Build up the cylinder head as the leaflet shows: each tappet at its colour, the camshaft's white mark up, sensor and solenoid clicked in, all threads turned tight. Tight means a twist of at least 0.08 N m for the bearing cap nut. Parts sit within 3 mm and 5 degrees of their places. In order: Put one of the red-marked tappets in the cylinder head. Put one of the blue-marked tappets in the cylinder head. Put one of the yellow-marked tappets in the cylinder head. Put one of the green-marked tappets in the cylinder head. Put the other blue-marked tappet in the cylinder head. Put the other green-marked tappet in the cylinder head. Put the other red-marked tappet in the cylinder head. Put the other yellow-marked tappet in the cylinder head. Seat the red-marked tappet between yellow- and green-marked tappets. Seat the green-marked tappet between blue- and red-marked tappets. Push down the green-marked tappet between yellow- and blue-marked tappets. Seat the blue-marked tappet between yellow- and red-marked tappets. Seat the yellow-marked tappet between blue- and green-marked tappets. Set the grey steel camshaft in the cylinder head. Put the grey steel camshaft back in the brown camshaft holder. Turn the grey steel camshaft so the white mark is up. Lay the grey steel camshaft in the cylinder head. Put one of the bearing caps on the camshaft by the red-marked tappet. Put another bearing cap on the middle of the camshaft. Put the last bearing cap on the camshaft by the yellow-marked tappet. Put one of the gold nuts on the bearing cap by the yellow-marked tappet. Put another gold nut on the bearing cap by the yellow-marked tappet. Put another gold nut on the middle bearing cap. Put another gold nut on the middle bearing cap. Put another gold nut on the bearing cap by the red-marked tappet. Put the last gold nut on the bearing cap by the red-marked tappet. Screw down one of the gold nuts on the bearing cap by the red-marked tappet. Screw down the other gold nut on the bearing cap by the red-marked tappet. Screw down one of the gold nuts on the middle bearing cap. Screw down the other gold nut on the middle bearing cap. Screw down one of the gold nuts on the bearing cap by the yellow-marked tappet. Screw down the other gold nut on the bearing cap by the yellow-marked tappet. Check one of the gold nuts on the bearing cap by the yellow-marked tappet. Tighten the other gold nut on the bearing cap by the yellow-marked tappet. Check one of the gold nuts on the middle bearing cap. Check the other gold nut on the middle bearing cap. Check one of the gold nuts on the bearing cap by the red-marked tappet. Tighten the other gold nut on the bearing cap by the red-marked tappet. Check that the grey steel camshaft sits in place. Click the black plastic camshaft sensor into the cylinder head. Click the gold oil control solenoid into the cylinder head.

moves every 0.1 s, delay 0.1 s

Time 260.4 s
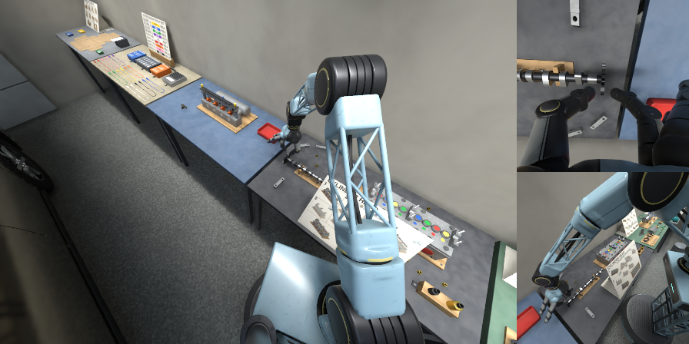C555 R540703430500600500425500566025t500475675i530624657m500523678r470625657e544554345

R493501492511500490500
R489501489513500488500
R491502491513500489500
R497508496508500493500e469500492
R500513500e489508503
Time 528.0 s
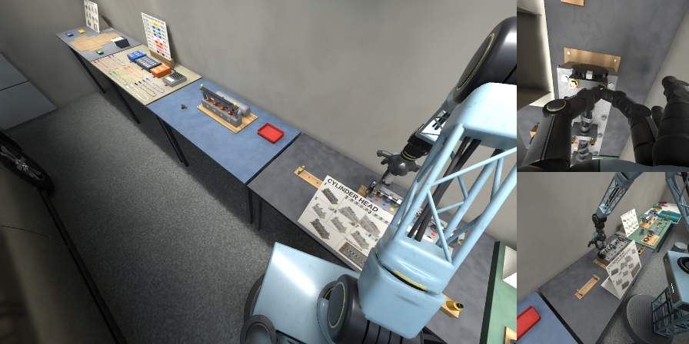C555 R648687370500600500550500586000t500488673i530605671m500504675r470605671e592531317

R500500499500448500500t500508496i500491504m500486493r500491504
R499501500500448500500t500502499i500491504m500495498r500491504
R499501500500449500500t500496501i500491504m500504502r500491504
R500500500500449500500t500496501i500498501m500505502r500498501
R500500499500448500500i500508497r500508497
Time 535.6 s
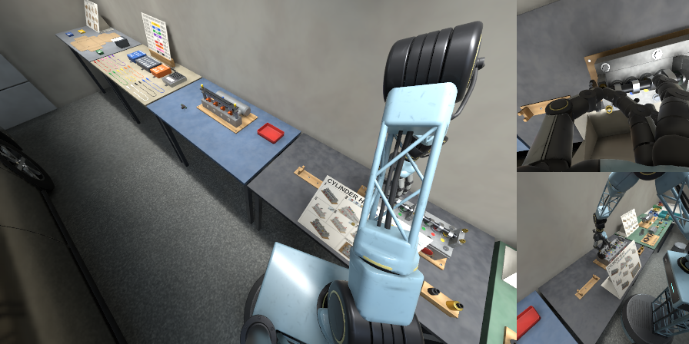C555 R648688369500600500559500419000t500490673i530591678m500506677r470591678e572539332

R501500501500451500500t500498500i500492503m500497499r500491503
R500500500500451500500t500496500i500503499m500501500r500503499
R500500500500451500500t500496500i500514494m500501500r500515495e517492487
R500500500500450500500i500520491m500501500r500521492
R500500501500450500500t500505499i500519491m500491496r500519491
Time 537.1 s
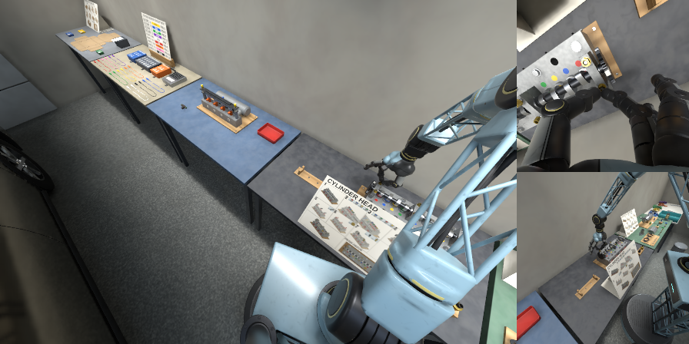C555 R648688370500600500463500593000t500484673i530591678m500507676r470591678e605530308

R500500500500448500500t500519492i500512494m500472484
R501500499500448500500t500526487i500504498m500464475r500503498
R500501499500448500500t500518491i500491504m500474483r500493504
R499501499500449500500t500512494i500491504m500481489r500491504
R500500499500449500500t500505497i500491504m500490494r500491504
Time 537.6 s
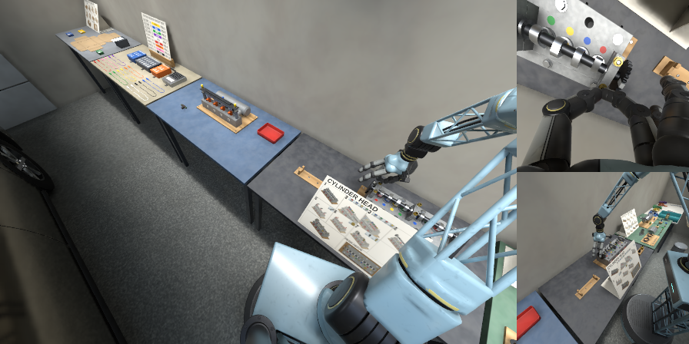C555 R648688369500600500402500520000t500488672i530601673m500504675r470602673e616531300

R500500499500449500500t500499500i500491504m500498499r500491504
R500501500500450500500t500494501i500491504m500506502r500491504
R500501500500451500500i500502499r500502499
R501500500500451500500i500512495m500504502r500511495e518507487
R501501499500464500500t500510496i500517492m500484492r500516492
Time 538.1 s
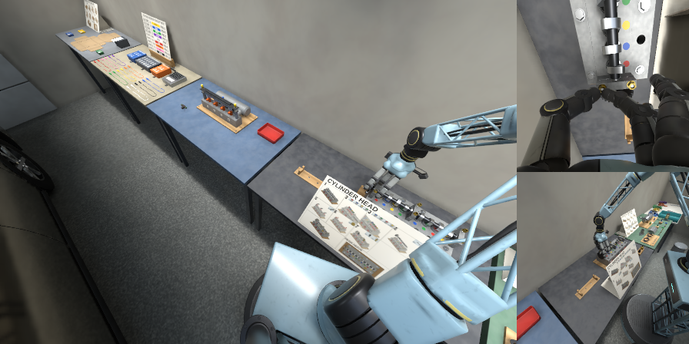C555 R648688369500600500428500431002t500483673i530589678m500509676r470590679e627535292

R500501499500484500500t500523490i500511495m500467480r500510495
R499502500t500527487i500501499m500464475r500501499
R499505500t500518492i500491504m500474484r500491504
R500507500t500512495m500482490
R501508500t500505497i500491504m500490495r500491504
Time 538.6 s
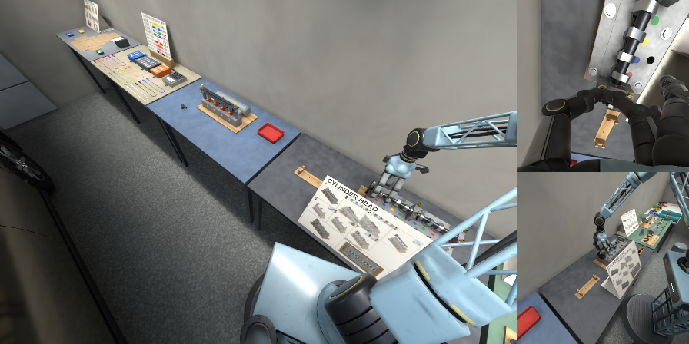C555 R648689369500600500454500411000t500487672i530601673m500504674r470600673e631537290

R501509500t500499500i500491504m500499500r500491504
R500509500t500495502i500491504m500506504r500491503
Rt500495502i500503499r500503499
Ri500512495r500512495
Rt500499500i500516492m500505504r500517492
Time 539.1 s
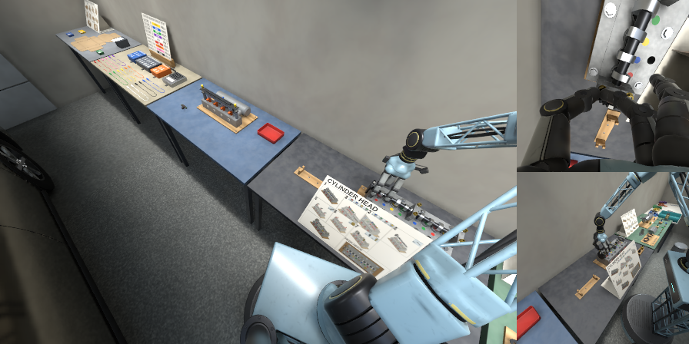C555 R648689369500600500454501411000t500483673i530589679m500504673r470589678e631537291

Rt500511495i500513493m500489496r500514493
Rt500522488i500506497m500476485r500506497
Rt500524487i500497502m500472482r500496502
R501506501500501500500t500520490i500492505m500477487r500493504
R501506501500517500500t500519492i500494503m500478489r500494503
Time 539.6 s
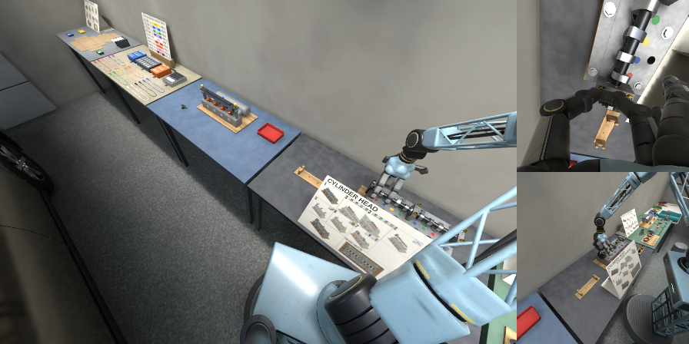C555 R648690369500600500454500411000t500485672i530605671m500502670r470605671e631537291

R501506501500537500500t500520492m500476489
R500506501500548500500t500521491m500474487
R500506501500551501500t500522490i500499500m500473486
R501507501500552501500t500524490m500471485r500499500
R501507501499552500500t500525489m500470484
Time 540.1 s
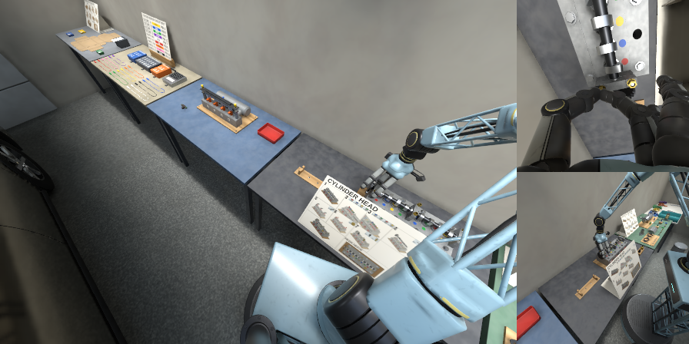C555 R648690369500600501410500456000t500486673i530599674m500502671r470599674e624534296

R500507501499553500500t500522491m500474488
R500507500500553501500t500519493i500502499m500479491r500502499
R500507500500553501500t500516494i500504498m500484494r500504498
R500508500500553500500t500513496i500506497m500489497r500506497
R500508501500553500500t500510497i500508496m500493499r500508496
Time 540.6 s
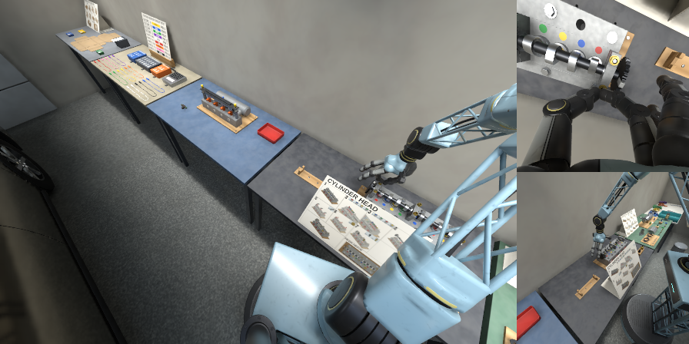C555 R648690370500600500414500550000t500485675i530599674m500502673r470599674e613532304

R500508501500553500500t500506498i500509495m500499502r500509495e479503521
R500508501500553501500t500506498i500509495r500509495e478504521
R500508501500553501500t500507498i500508495r500508495e480505520
R500508501500553500500t500508498m500498502e481505519
R500508500500553500500t500509497m500497501e481506519
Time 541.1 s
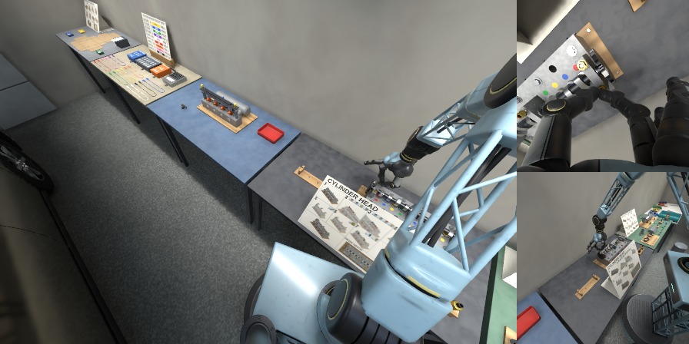C555 R648690370499600500495500600000t500483676i530613667m500501673r470612667e601531312

R500508500500553500500t500508498m500500502e481507519
R500508500500553500500i500501499r500501499
R500508500500553500500m500499501
R500508501500552500500t500507498i500501499m500500502r500501499
R500508501500552500500i500502499r500502499
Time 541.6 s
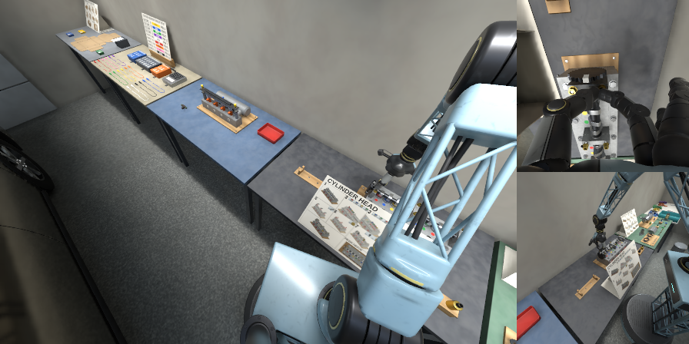C555 R649690370500600500581500559000t500483676i530615665m500501673r470615665e590533320

R499508501500551500500
R499508501500551500500i500501499
R499508501500551500500i500503497r500500499
R500508501500550500500i500503497r500501499
R499509501499549500500r500501499e479517520
